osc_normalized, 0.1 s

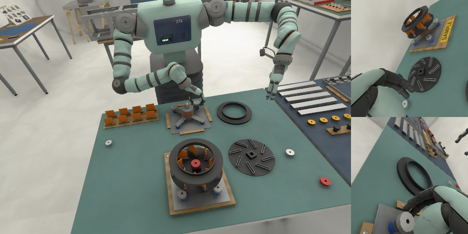R 352 61 42, 0 -1 -100, 49 87 -1, 35, tips 13 15 105, 20 63 105, 6 63 105. L 531 332 172, 0 0 -100, -86 51 0, 48, tips 12 -9 104, 20 -69 105, 5 -69 106. Base. Camera 1098 -89 644, -74 3 -67, 13 99 -10

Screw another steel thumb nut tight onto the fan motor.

[0.000, 0.000, 0.000, -0.003, -0.002, 0.320, 0.09, 0.000, 0.000, 0.000, 0.000, 0.000, 0.000, 0.000, 0.000, 0.000, 0.000, 0.000, 0.000, 0.000, 0.000, 0.000, -0.19, 0.000, 0.000, 0.000, 0.000, 0.000, 0.000, 0.000, 0.000, 0.000, 0.000, 0.000, 0.000]
